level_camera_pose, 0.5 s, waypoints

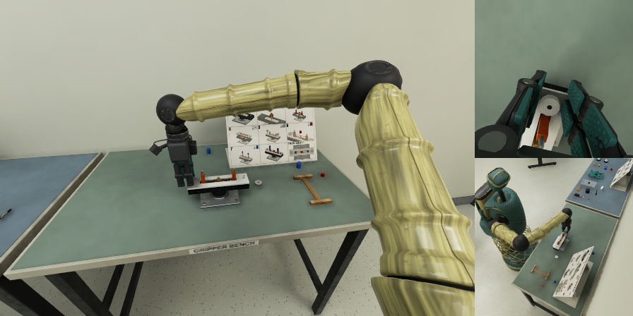R -174 393 507, 1 100 0, -13 1 99, 33. Head -14 32. Camera 487, 0 53 85, 100 0 0
R457598377501600500487501599033 E500500

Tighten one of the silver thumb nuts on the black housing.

R459598373501600499409501541019
